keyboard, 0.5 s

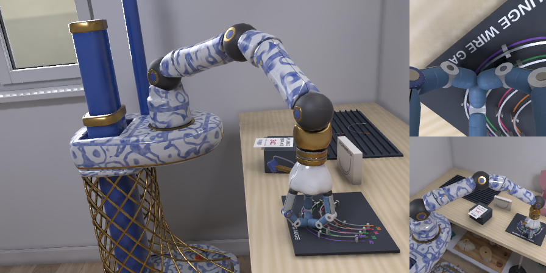R 176 463 678, -5 100 -1, 95 5 29, 1, tips 0 -10 133, 7 4 133, -6 3 133. Base. Camera 480, -3 33 94, 99 10 0

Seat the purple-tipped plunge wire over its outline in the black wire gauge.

> f2 i1 l2 thumb 0 -3 1 index 3 2 2 middle -4 2 2
